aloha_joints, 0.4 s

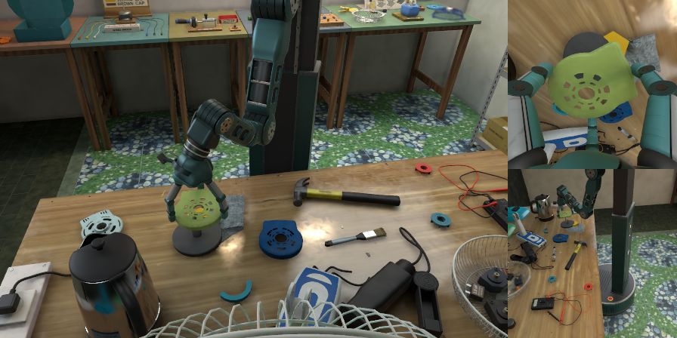R joints 12 12 118 -19 -97 -157, 443 -114 130, -5 2 -100, -73 68 5, 129, tips 0 -73 153, 62 36 154, -63 36 154. Torso joints 664. Base. Camera 1111 197 766, -78 -20 -59, -24 97 0
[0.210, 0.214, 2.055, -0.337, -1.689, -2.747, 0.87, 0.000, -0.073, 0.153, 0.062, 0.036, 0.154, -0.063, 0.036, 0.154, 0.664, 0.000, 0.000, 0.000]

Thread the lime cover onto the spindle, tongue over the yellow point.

[0.207, 0.211, 2.058, -0.336, -1.690, -2.748, 0.77, 0.000, -0.063, 0.155, 0.050, 0.028, 0.156, -0.051, 0.026, 0.156, 0.664, 0.000, 0.000, -0.066]
